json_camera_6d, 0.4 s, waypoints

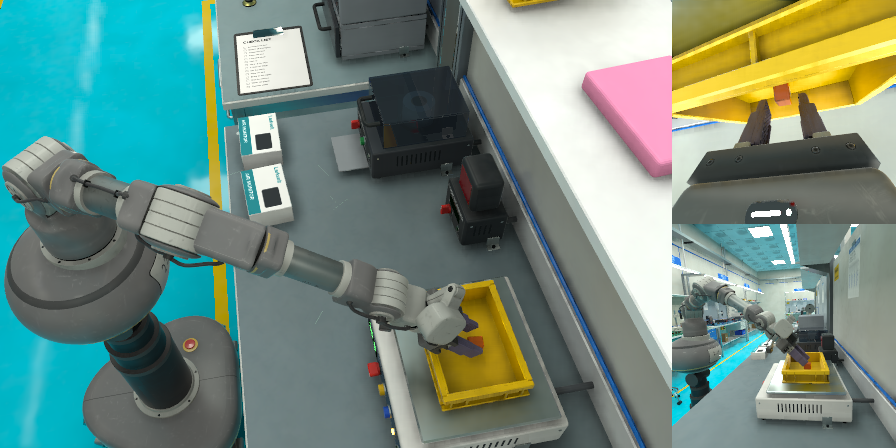R 244 207 1080, 74 41 53, 0 -79 62, 40. Camera 1141, -5 -62 -78
{"arm": {"position": [0.244, 0.207, 1.080], "rotation": [-0.673, 0.460, 0.579, -0.004, -0.786, 0.619], "gripper": 0.040}}

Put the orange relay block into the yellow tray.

{"arm": {"position": [0.181, 0.160, 1.021], "rotation": [-0.675, 0.458, 0.578, -0.005, -0.787, 0.617], "gripper": 0.040}}
